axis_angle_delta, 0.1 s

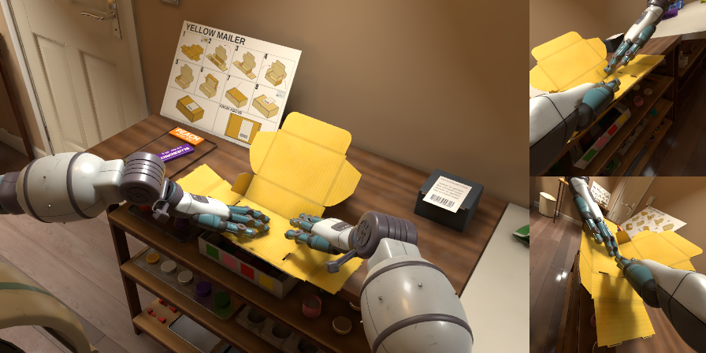R 741 -176 830, 6 12 -99, 50 86 13, 35, tips 73 128 91, 38 178 119, 7 189 127. L 645 46 821, -5 -17 -98, -90 44 -4, 38, tips 73 -128 92, 38 -177 119, 7 -194 118. Base. Camera 56 -507 1624, 66 47 -59, 59 -81 1

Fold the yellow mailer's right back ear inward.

right position: 0.5 0.2 -0.4; rotation: -0.48 -0.51 -0.71 0.2; gripper: 3.1; thumb: 0.0 0.0 0.0; index: 0.0 0.0 0.0; middle: 0.0 -0.4 0.4
left position: -0.1 0.1 -0.6; rotation: 0.33 0.94 0.07 2.8; gripper: 2.3; thumb: 0.1 0.0 0.0; index: 0.0 0.0 0.0; middle: -0.3 1.0 1.3
base: 0.0 0.0 0.0
